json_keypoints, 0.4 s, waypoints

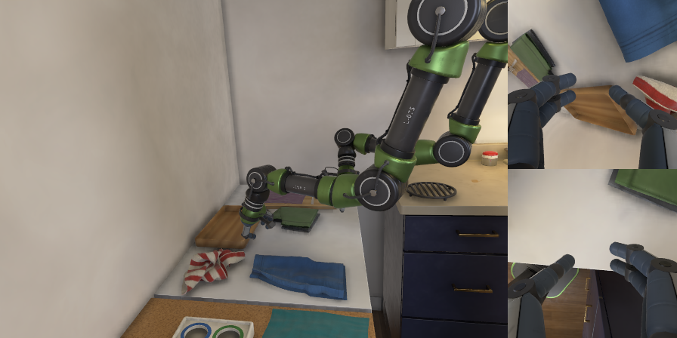R 503 -64 132, 16 7 -98, 70 -71 6, 42, tips 0 -30 145, 12 29 146, -12 29 146. L 628 239 117, 34 -50 -80, 19 87 -47, 40, tips 0 29 145, 12 -28 147, -12 -28 146. Base. Camera -167 997 644, 70 -66 -27, -71 -70 -9
{"right": {"points": [483.8, -72.8, 250.5, 480.9, -41.7, 130.5, 524.5, -86.3, 134.2], "thumb": [0.0, -30.5, 145.2], "index": [11.5, 29.0, 146.5], "middle": [-11.5, 29.2, 146.4]}, "left": {"points": [587.6, 299.6, 212.7, 633.4, 265.3, 103.1, 622.3, 213.5, 131.0], "thumb": [0.0, 29.3, 145.3], "index": [11.5, -27.7, 146.6], "middle": [-11.5, -27.7, 146.4]}, "base": [0.0, 0.0, 0.000]}

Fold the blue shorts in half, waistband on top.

{"right": {"points": [483.9, -72.7, 250.5, 480.9, -41.6, 130.5, 524.6, -86.3, 134.1], "thumb": [0.0, -30.5, 145.1], "index": [11.5, 29.2, 146.2], "middle": [-11.5, 29.1, 146.3]}, "left": {"points": [592.4, 292.3, 202.1, 622.1, 275.4, 83.2, 589.6, 226.8, 97.2], "thumb": [0.0, 29.5, 145.0], "index": [11.5, -27.5, 147.1], "middle": [-11.5, -28.0, 146.2]}, "base": [-0.2, 0.0, 0.000]}
